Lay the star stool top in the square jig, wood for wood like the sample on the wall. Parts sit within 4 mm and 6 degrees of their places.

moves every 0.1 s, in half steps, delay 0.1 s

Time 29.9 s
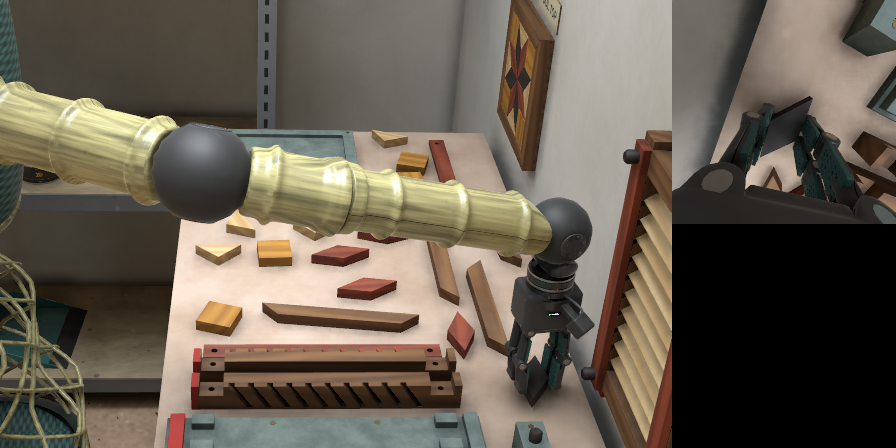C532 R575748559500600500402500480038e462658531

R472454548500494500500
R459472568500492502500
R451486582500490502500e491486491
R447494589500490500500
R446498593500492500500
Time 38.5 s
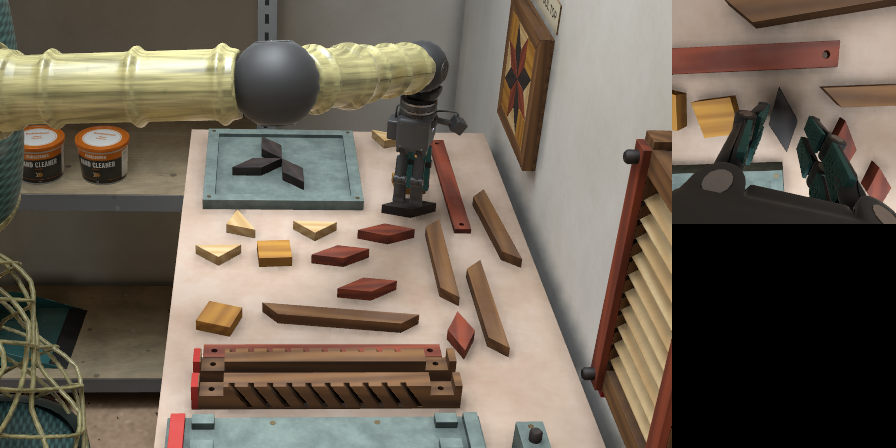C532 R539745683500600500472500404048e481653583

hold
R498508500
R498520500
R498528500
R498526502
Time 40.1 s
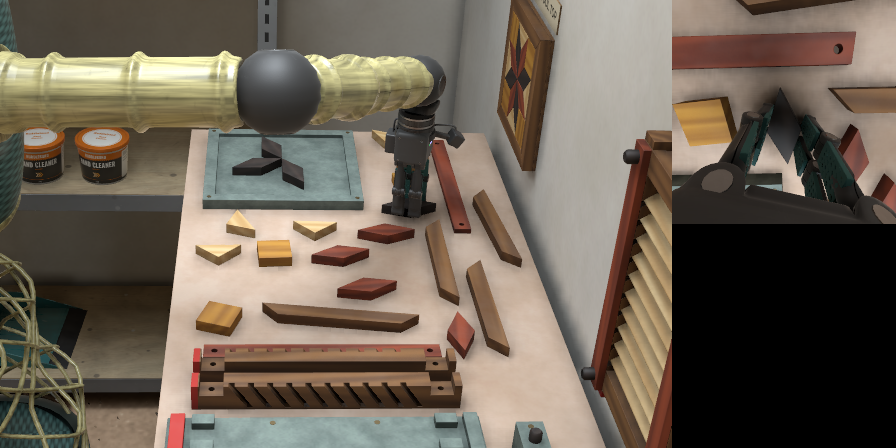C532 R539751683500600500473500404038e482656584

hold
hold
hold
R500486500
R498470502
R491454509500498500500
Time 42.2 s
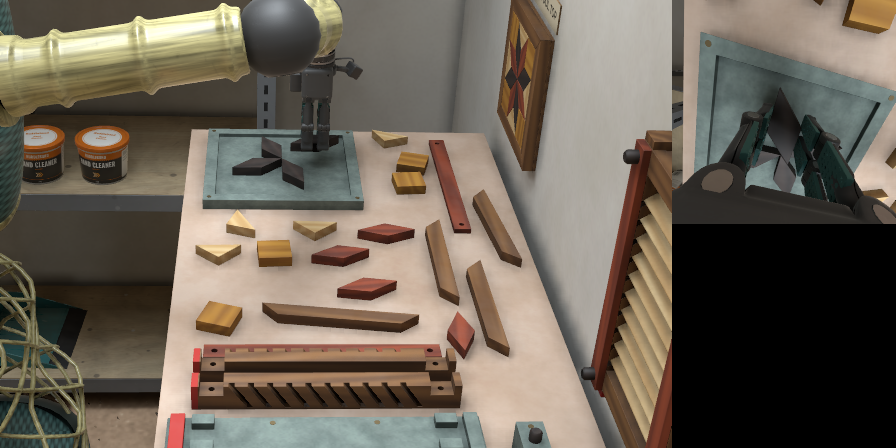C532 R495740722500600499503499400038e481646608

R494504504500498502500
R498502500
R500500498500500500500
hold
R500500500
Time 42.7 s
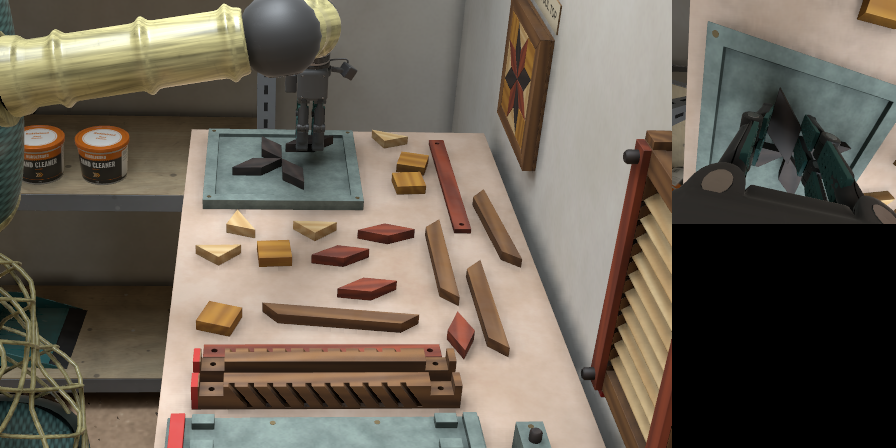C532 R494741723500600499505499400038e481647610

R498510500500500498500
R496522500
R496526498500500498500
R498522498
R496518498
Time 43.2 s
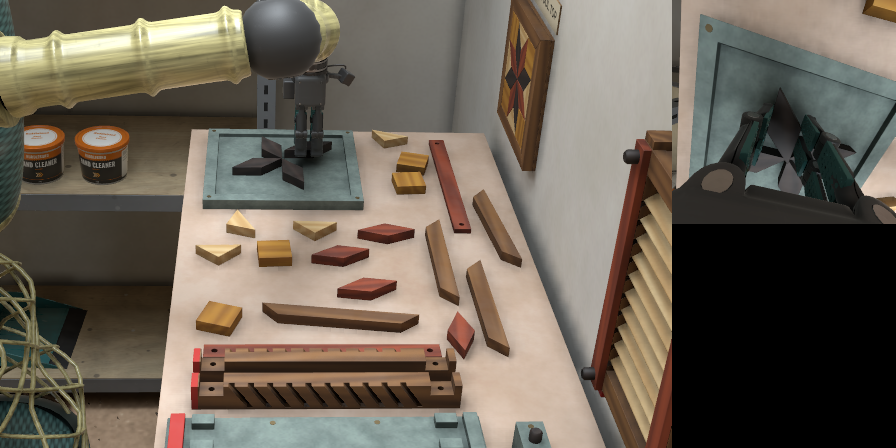C532 R493745723501600499505499400038e482649610

R496512498
R498508498
R498504500
hold
R500500500500500500510
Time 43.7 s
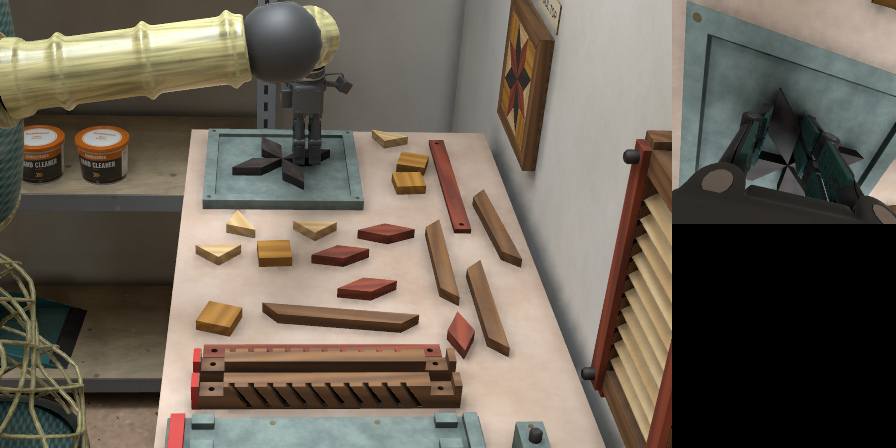C532 R492748723501600499505499400038e482650610

hold
hold
hold
hold
hold
R500486500e500498496
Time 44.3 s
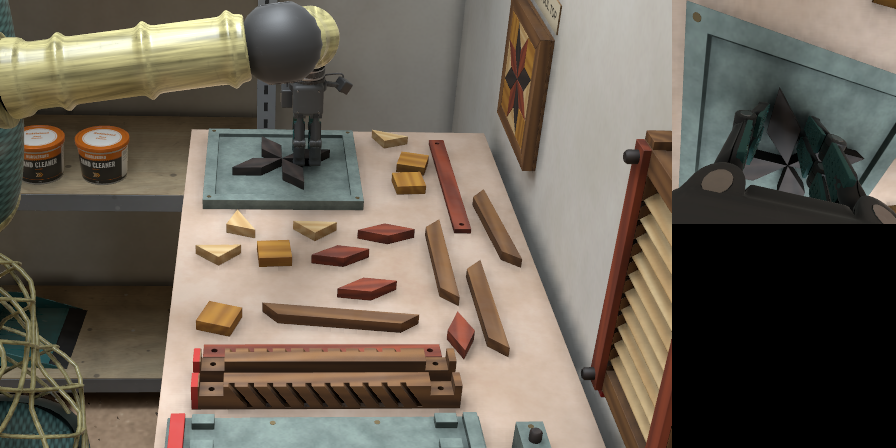C532 R492748723501600499505499400048e482650610

R500470498e499492490
R505464490500496500500
R512470477500494500500
R524484456500490500500
R537496439500486500500
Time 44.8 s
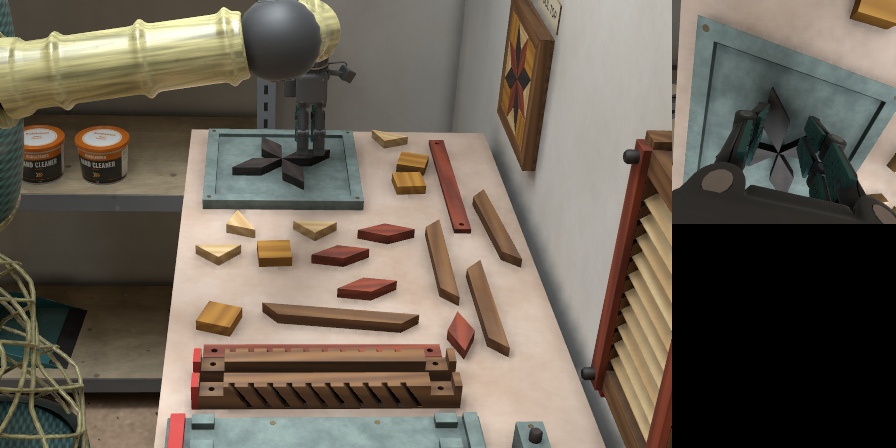C532 R495741717501600499510499400048e482647603

R544500426500486502500
R545500418500486502500
R547500416500484500500
R547498416498484500500
R549498416498486500500
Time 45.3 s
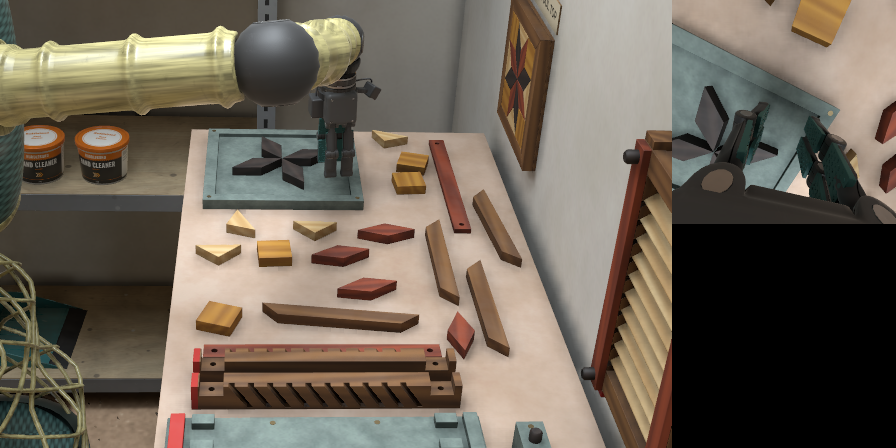C532 R507741697501600500523500403048e481648587

R549500418500486500500
R547500418500486500500
R547500418500486500500
R548502420498484500500
R544506424498484500500
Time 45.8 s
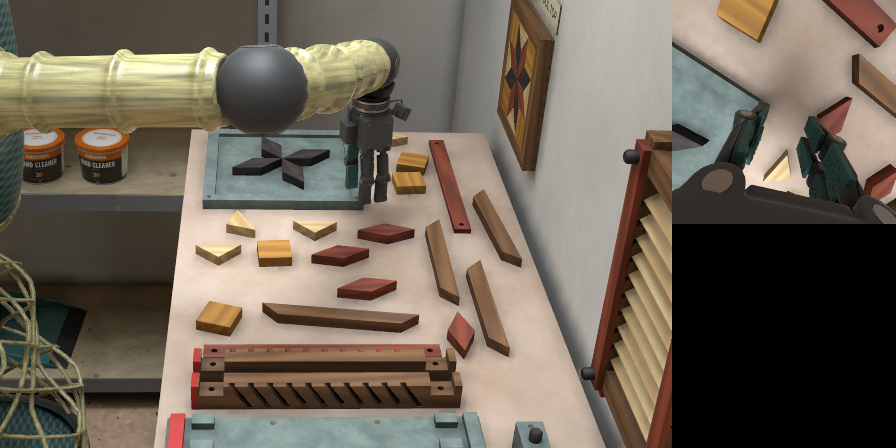C532 R520741673500600500536500407048e478649568

R535512439500488500500
R526514454500490500500
R516512473500492500500
R507508487
R502504496498498498500
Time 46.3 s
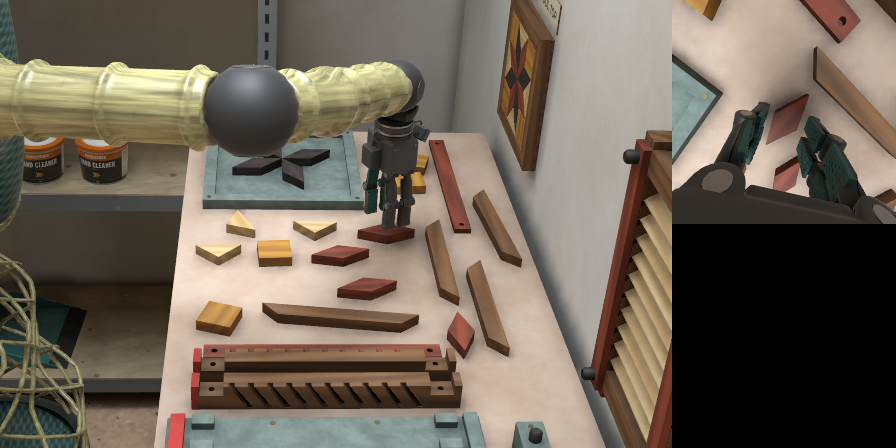C532 R528744660499600500546501411048e475651558

hold
R500500500500500500500
R500500500
hold
R500510502
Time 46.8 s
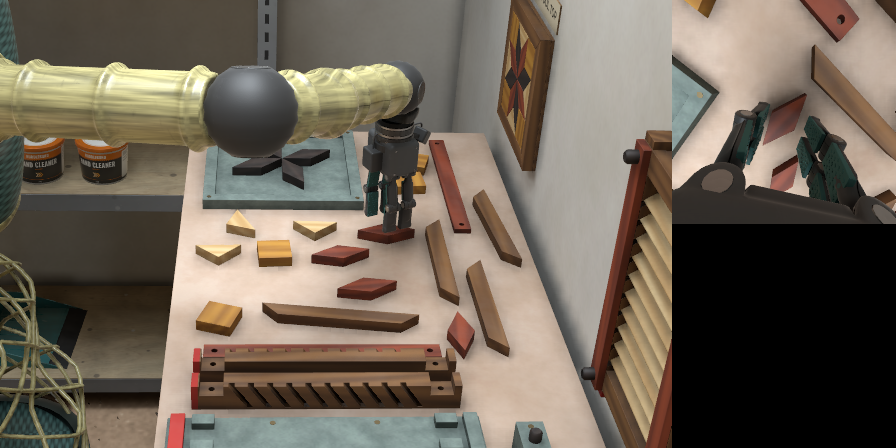C532 R528745660500600500546500411048e475651558

R500522502
R500524500
R500518500
R500510500
R498506500
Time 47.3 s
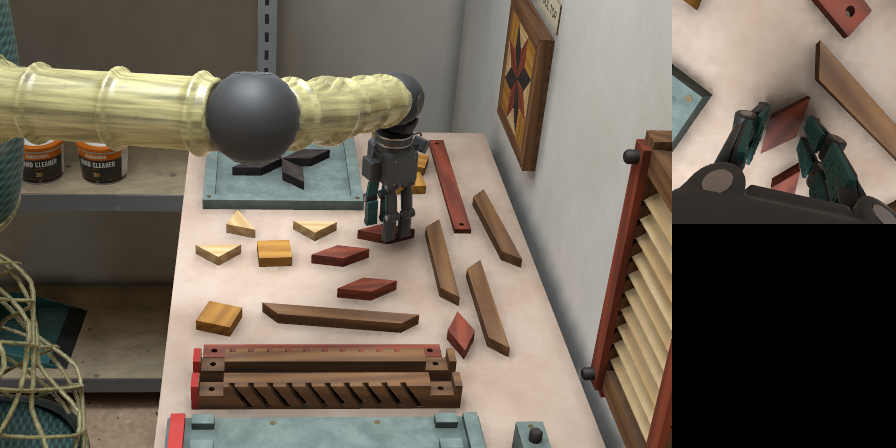C532 R528750660500600500546500411048e476654559

hold
hold
R500500502500500500487
hold
hold
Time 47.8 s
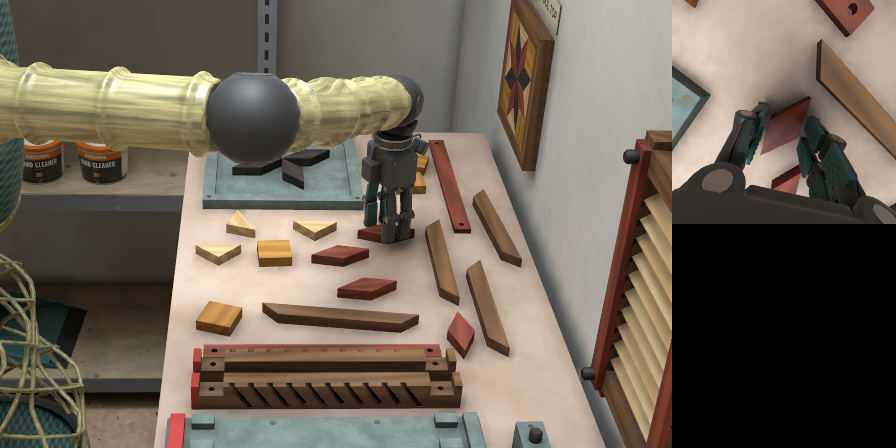C532 R528750660500600500546500411038e476654559

hold
hold
R500498500500500500496
hold
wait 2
R500486500
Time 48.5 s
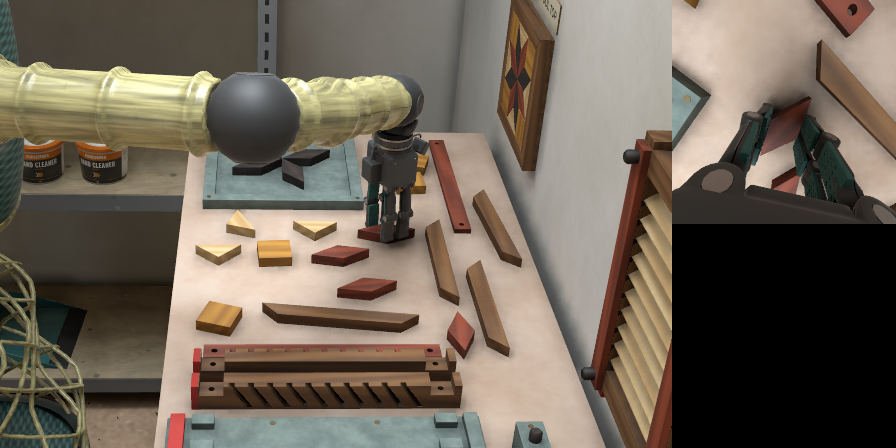C532 R528750660500600500546500411038e476654559

R498468502e498492496
R493454513500504500500
R484450523500508500500
R472456545500512500500
R459472562500516500500
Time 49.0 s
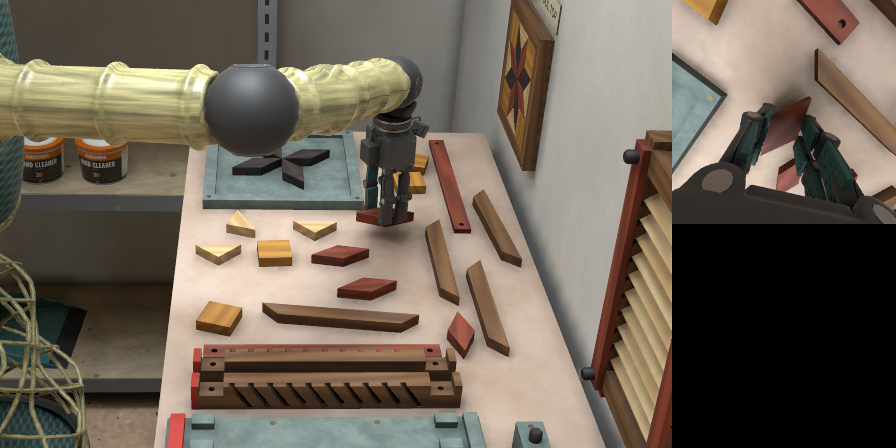C532 R526740663500600500542500409038e475649560

R452486576498516500500
R447496583498516502500
R445502583500518502500
R445500583502518500500
R445500583502516500500
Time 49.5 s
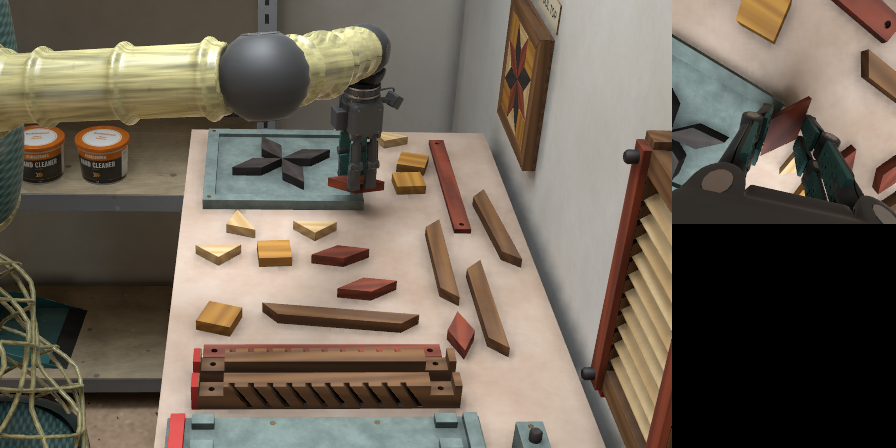C532 R513738683500600499528499404038e478646573

R447500585500516500500
R449500583500518500500
R450500576500518502500e507504564
R459504562500514502500
R470510545502512500500
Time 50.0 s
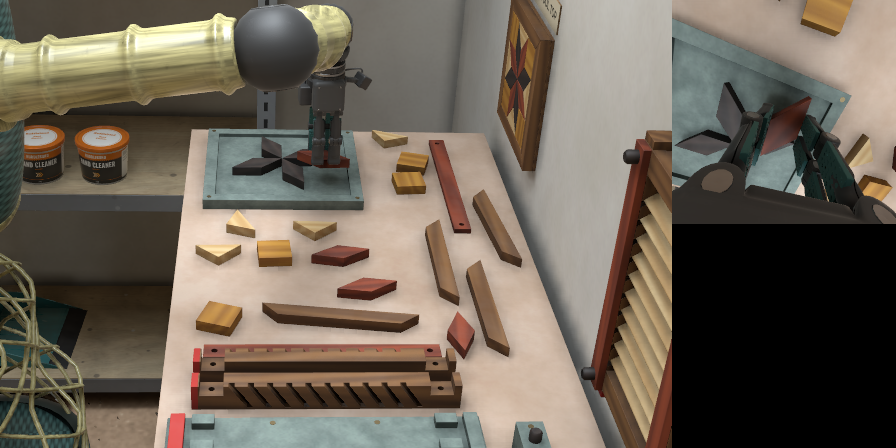C532 R499738706499600499512499401038e481644593

R482510528502510500500
R491506513
R496502504500502500500
hold
R500500500
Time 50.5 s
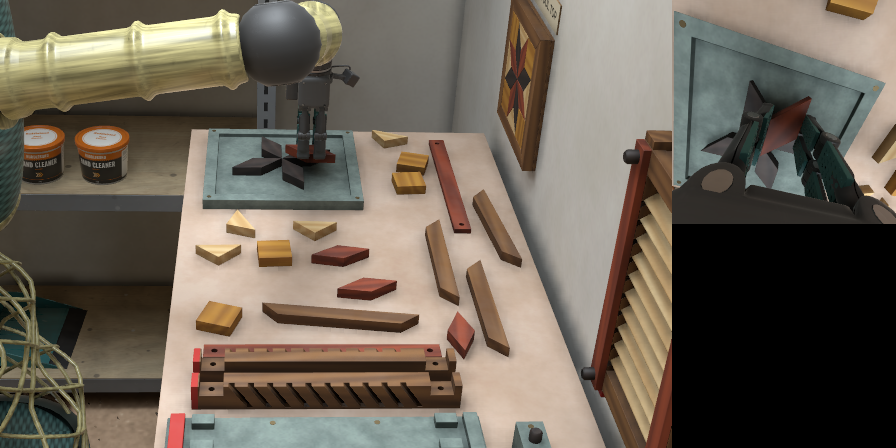C532 R494740713499600500505500400038e481645599

hold
hold
R500508500
R500518500
R498522500
R496520500
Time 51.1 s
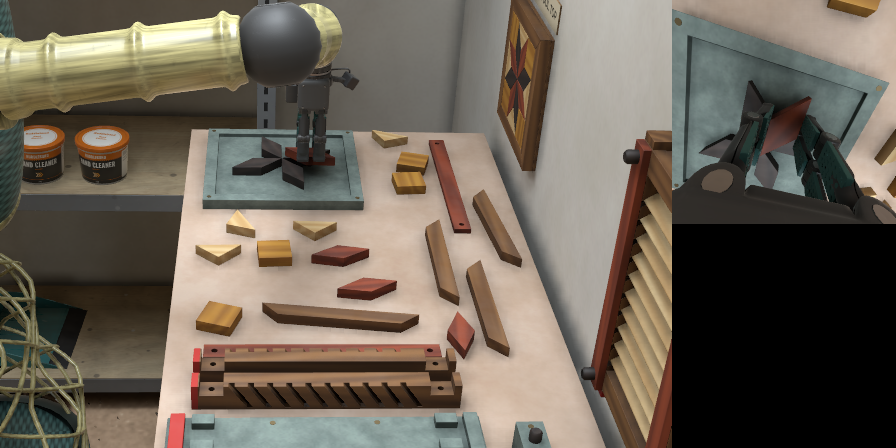C532 R494743713499600499505499400038e482647600

R494514502
R494508502
R496506502
hold
R498500500
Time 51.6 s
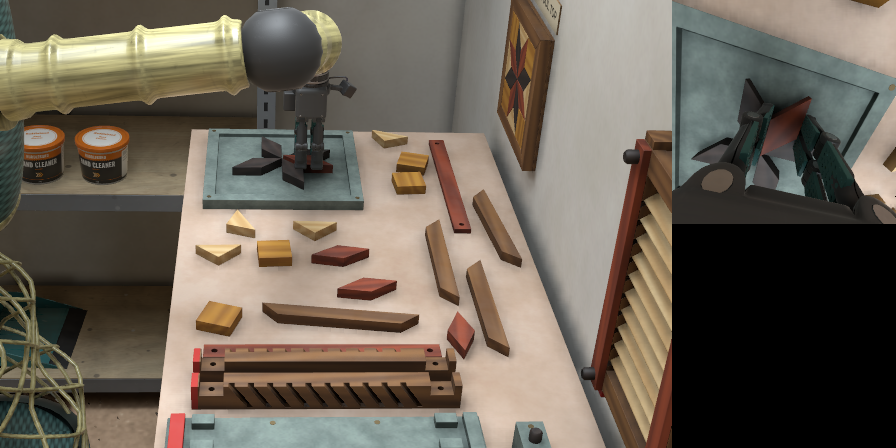C532 R493746713499600500505500400038e482648600

R498500500500500498517
hold
R500500500500500500500
R500500500
hold
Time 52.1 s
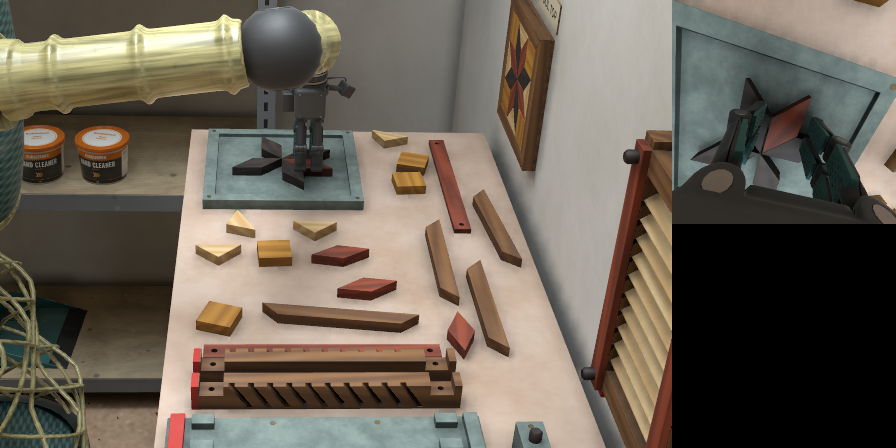C532 R493746713500600500505500400055e482648600

hold
R501486490500496500494
R506472473500492500500
R510474449500488500500
R514486431500482500500
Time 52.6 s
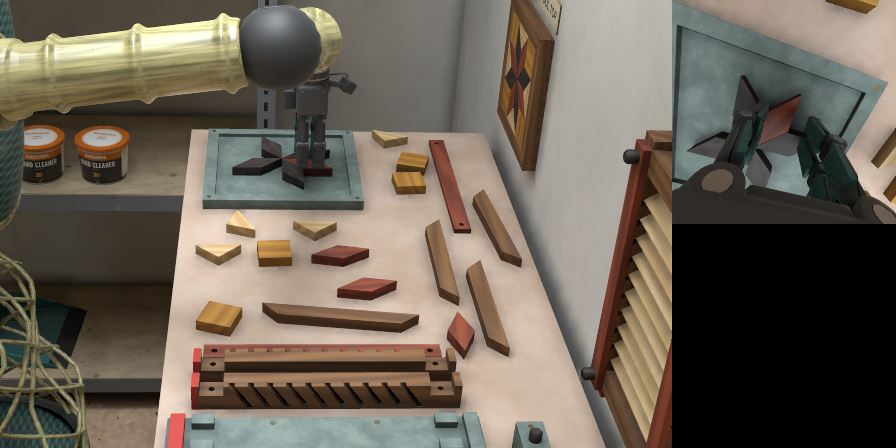C532 R494742707500600500510499401049e481646594

R519494416500480500500
R520498406500480500500
R520500402500480500500
R522500400498480500500
R522500402498480500500e479508411
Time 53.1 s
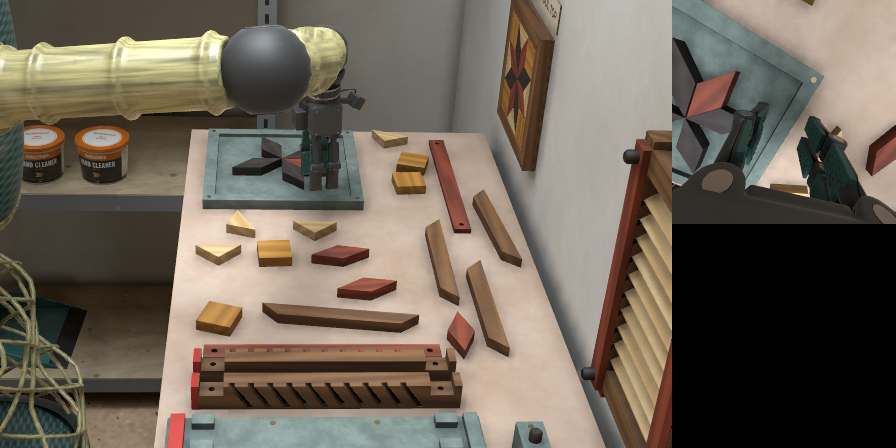C532 R500741681501600500530500405049e477645569

R520500404500480502500
R520500402500480502500
R520500404498478500500
R520502408498480498500
R519506414498480500500
